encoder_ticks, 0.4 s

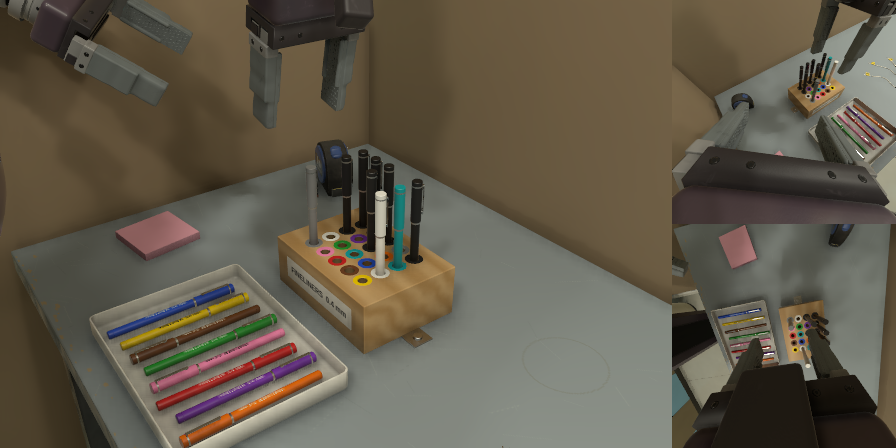R joints -23 39 5 107 27 26 -90, 428 19 1072, 0 22 -98, 100 -1 0, 65. L joints 30 -17 84 110 117 55 -13, 360 175 1085, 71 -43 -56, -63 -74 -22, 94. Torso joints 873. Camera 95 -524 1304, 49 72 -50, 82 -57 -2
1783,2495,2099,3265,2351,2348,1029,65,2389,1857,2999,3303,3379,2671,1905,94,873

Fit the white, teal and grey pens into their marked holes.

1840,2369,2174,3368,2616,2349,720,94,2388,1858,2998,3302,3379,2670,1905,94,873
